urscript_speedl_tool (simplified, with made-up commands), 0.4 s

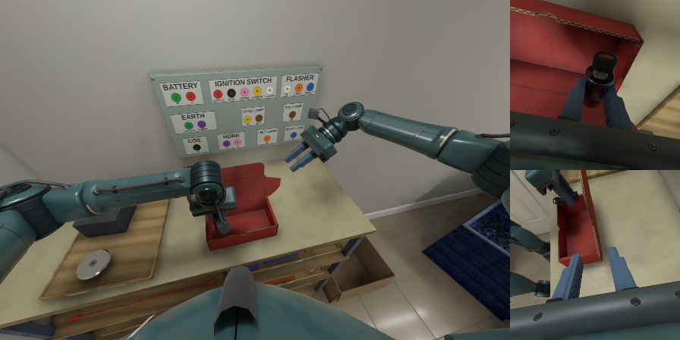R 113 345 421, -74 64 -18, -24 0 97, 34. L -113 452 307, -7 97 25, -97 -1 -23, 25. Base. Camera 553, 0 66 75, 100 0 0

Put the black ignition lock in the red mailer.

right: speedl(in_tool([0.000, 0.000, 0.000, 0.00, 0.00, 0.00]), a=5)
right: rq_move(175)
left: speedl(in_tool([-0.006, 0.000, 0.041, 0.00, 0.00, 0.00]), a=5)
left: rq_move(221)
set_base([0.000, 0.001, 0.000])
